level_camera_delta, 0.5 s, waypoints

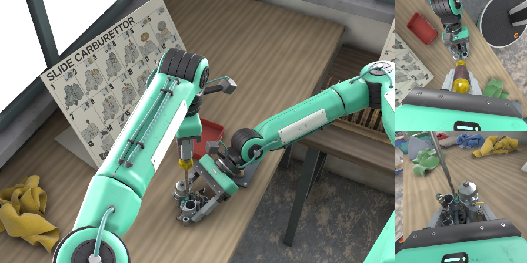R -33 1033 648, -72 47 -51, -58 1 82, 75. L -33 800 644, -2 100 0, 20 0 -98, 31. Base. Camera 1053, -1 76 65, 100 1 0

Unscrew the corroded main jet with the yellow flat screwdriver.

R500500500500500500490 L500503500500620500469 B500500500
